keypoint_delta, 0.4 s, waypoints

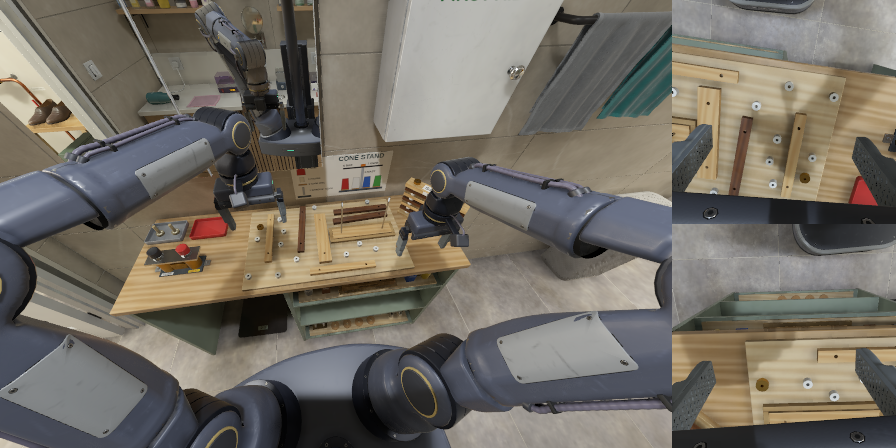R 222 483 334, 0 100 0, -98 0 -20, 110. L -188 406 357, 0 100 0, -98 0 -20, 110. Base. Camera 742, 0 76 65, 100 0 0

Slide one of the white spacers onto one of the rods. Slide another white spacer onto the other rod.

R501501500499500500499499500 L500500500 B566419475
